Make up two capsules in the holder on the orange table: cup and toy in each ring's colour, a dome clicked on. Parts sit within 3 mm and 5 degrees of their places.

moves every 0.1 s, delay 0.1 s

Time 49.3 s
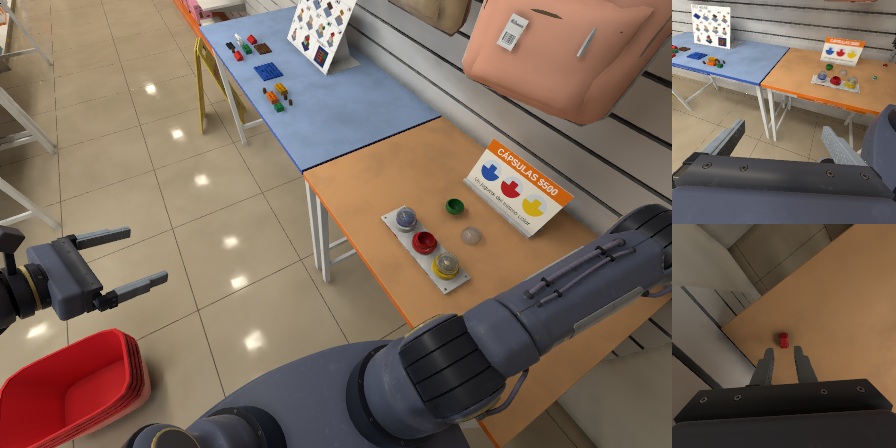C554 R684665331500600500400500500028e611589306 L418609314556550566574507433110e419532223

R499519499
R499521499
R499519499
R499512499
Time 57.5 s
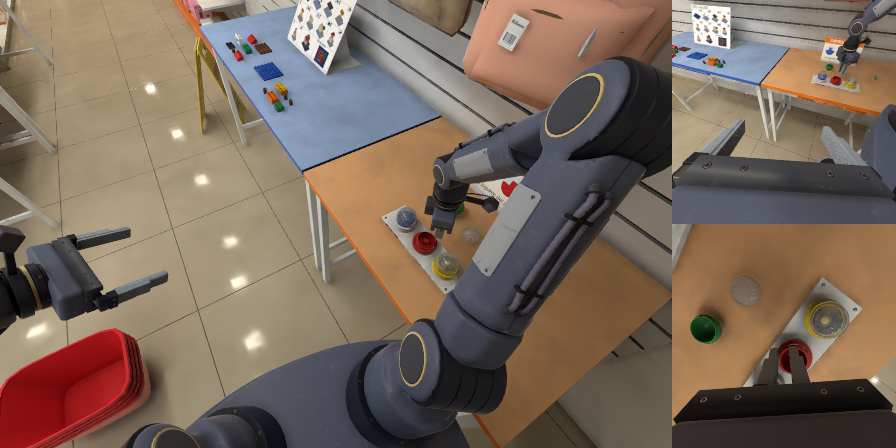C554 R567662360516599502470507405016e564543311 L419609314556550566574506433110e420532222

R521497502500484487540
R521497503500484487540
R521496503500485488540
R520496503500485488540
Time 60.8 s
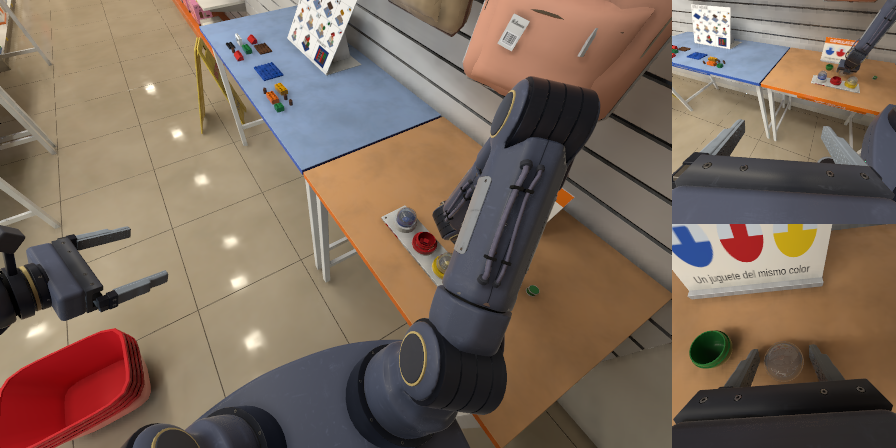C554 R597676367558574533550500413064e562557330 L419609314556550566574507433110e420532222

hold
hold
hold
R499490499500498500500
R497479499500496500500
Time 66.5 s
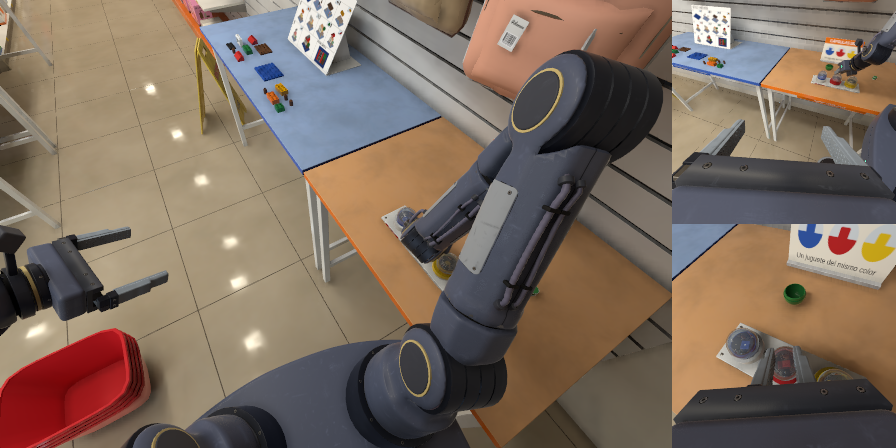C554 R561661361534573559587500450026e558543315 L419610314556550566574507433110e420532223

hold
hold
R501504498
R501491498
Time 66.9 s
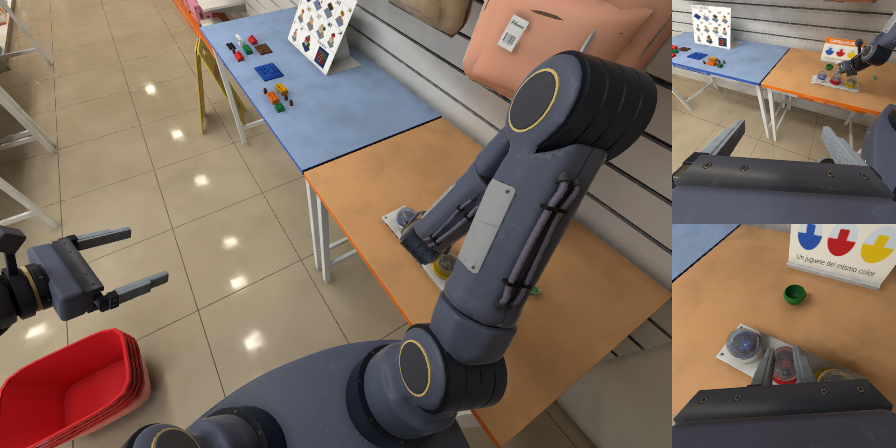C554 R561661361535572560587500450026e558543316 L419610314556550566574507433110e420532223

R501470498
R499451496500501501540
R496446491500501501540
R494450489500500500540
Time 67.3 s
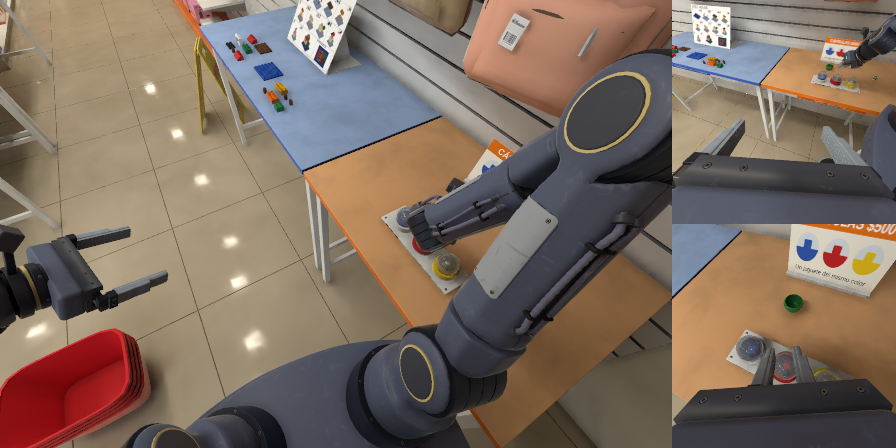C554 R560648359534574558586500449025e560536299 L419609314556550566574506433110e420532222

R494464490499499500540
R496478492499500500540
R498490496499500500540
R500496498500500500531
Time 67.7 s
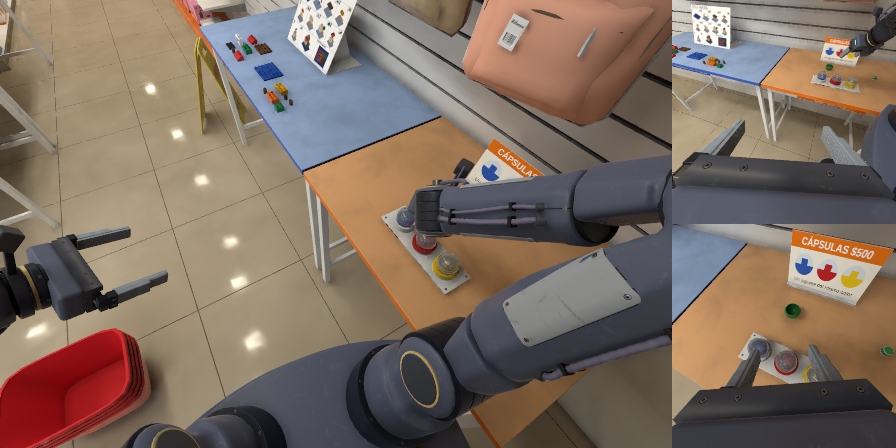C554 R558635356533574558587500450069e567533278 L419609314556550566574507433110e420532223

hold
hold
hold
hold
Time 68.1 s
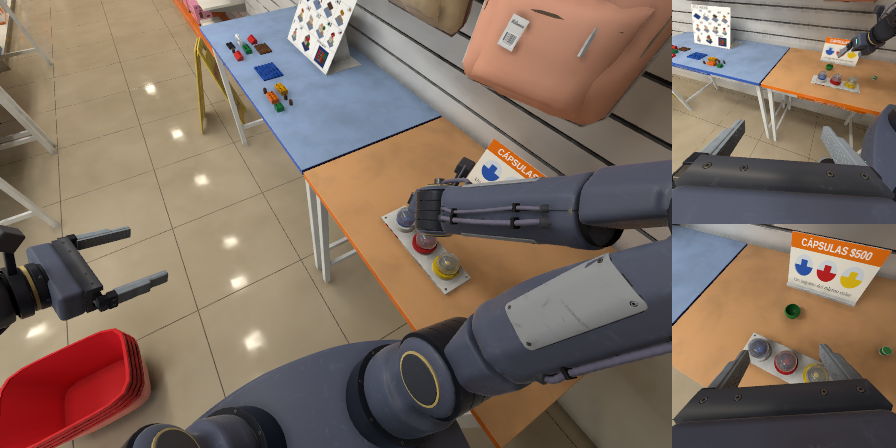C554 R558634356533574558587500450100e567533277 L419609314556550566574507433110e420532223

hold
hold
hold
hold
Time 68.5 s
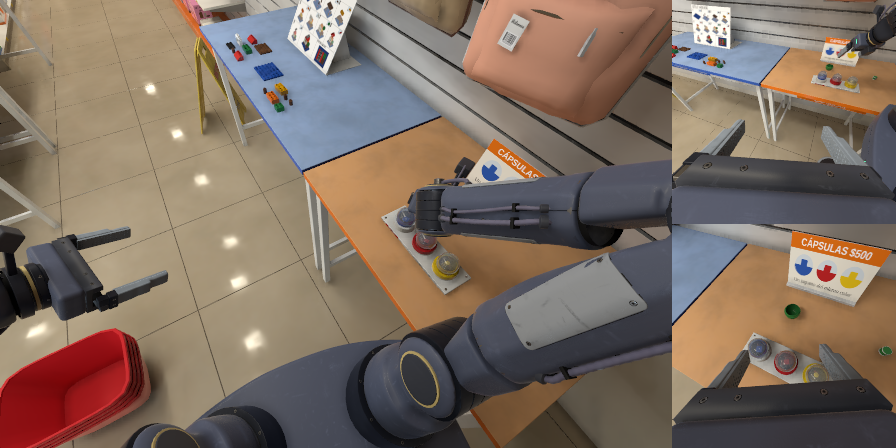C554 R558634356533574558587500450100e567533277 L419609314556550566574507433110e420532223

hold
hold
hold
hold
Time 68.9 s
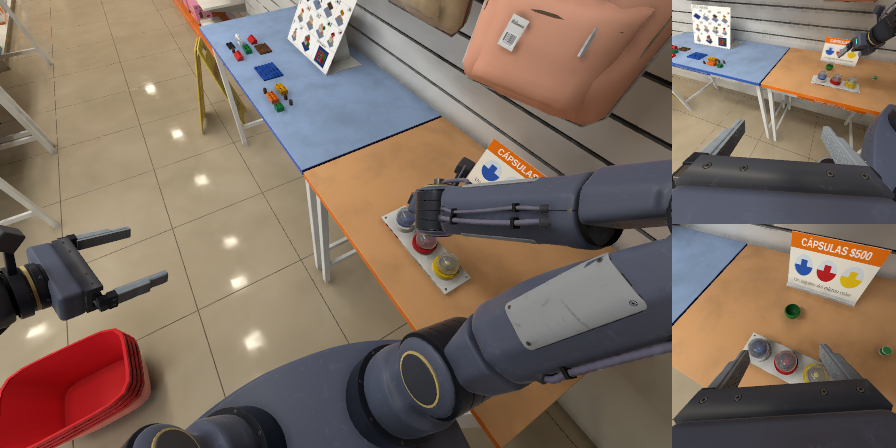C554 R558634356533574558587500450100e567533277 L419609314556550566574507433110e420532223

done
